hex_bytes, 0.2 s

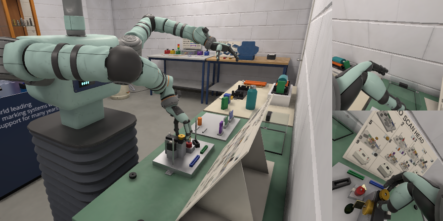R 50 363 689, 0 100 1, 60 1 -80, 34, tips 12 16 104, 20 63 105, 5 63 105. L 288 129 1009, 12 64 -76, -99 0 -15, 81, tips 13 9 104, 18 -86 105, 4 -88 105. Base. Camera 469, -1 36 93, 100 2 0

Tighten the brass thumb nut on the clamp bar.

7FF7F67FB8057F456391E800800800800800800800800800800800800800800800000800800800800800800800800800800800800
